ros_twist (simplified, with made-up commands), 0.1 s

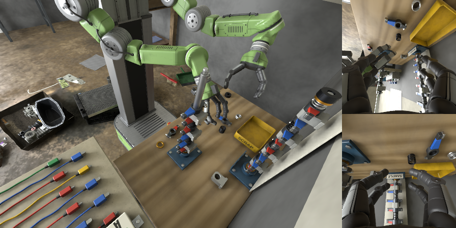R 540 -23 813, 67 -7 -74, 9 100 -1, 43, tips 19 -30 146, 18 30 146, -18 30 147, -18 -30 146. L 548 93 901, 23 -63 -74, 94 35 0, 101, tips 18 58 147, 18 -59 146, -18 -59 147, -18 58 147. Base. Camera 694 -448 1285, -46 48 -75, 68 73 5

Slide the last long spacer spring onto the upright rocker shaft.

right_twist: {linear: {x: 0.103, y: 0.101, z: -0.071}, angular: {x: 0.03, y: 0.02, z: -0.69}}
right_gripper: {position: 0.044}
right_thumb: {thumb_x: 0.000, thumb_y: 0.000, thumb_z: 0.000}
right_index: {index_x: 0.000, index_y: 0.000, index_z: 0.000}
right_middle: {middle_x: 0.000, middle_y: 0.000, middle_z: 0.000}
right_ring: {ring_x: 0.000, ring_y: 0.000, ring_z: 0.000}
left_twist: {linear: {x: 0.010, y: 0.194, z: -0.155}, angular: {x: -0.04, y: -0.04, z: -0.74}}
left_gripper: {position: 0.102}
left_thumb: {thumb_x: 0.000, thumb_y: 0.000, thumb_z: 0.000}
left_index: {index_x: 0.000, index_y: 0.000, index_z: 0.000}
left_middle: {middle_x: 0.000, middle_y: 0.000, middle_z: 0.000}
left_ring: {ring_x: 0.000, ring_y: 0.000, ring_z: 0.000}
cmd_vel: {linear: {x: 0.000, y: 0.000}, angular: {z: 0.00}}
